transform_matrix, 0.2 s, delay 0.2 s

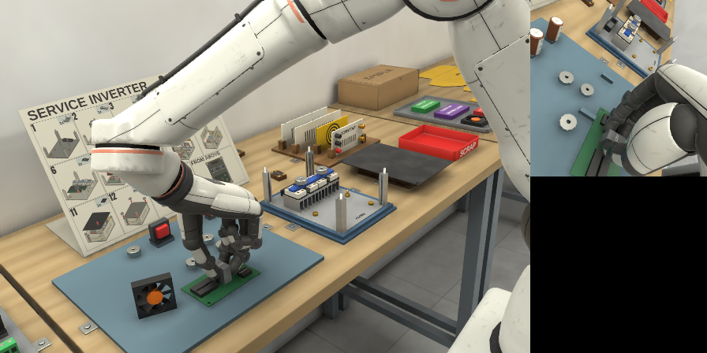R 540 132 33, 0 0 -100, -10 -99 0, 10, tips 21 49 176, 34 80 178, 9 81 178, -14 57 90, -30 56 81. Base. Camera 9 607 512, 60 -68 -42, -77 -63 -7
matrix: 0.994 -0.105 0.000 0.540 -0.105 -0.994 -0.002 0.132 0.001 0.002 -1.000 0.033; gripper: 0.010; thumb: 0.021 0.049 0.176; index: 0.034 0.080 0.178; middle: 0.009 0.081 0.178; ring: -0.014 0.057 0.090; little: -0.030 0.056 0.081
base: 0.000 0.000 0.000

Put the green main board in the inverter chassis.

matrix: 0.994 -0.105 0.001 0.533 -0.105 -0.994 -0.002 0.089 0.001 0.002 -1.000 0.077; gripper: 0.000; thumb: 0.024 0.074 0.168; index: 0.031 0.066 0.173; middle: 0.008 0.068 0.172; ring: -0.014 0.058 0.084; little: -0.030 0.058 0.076
